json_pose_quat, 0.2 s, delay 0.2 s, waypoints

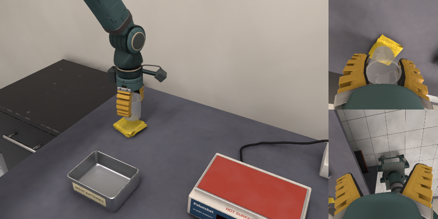R 529 76 262, 0 0 -100, 0 -100 0, 87. L 102 680 74, 0 0 -100, 19 -98 0, 56. Camera 530 104 537, -41 73 -56, 87 50 2
{"right": {"position": [0.529, 0.076, 0.262], "rotation": [0.000, 1.000, 0.000, 0.000], "gripper": 0.087}, "left": {"position": [0.102, 0.680, 0.074], "rotation": [0.000, -0.995, -0.096, -0.001], "gripper": 0.056}}

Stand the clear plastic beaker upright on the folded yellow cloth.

{"left": {"position": [0.102, 0.680, 0.058], "rotation": [0.001, -0.995, -0.102, 0.000], "gripper": 0.054}}
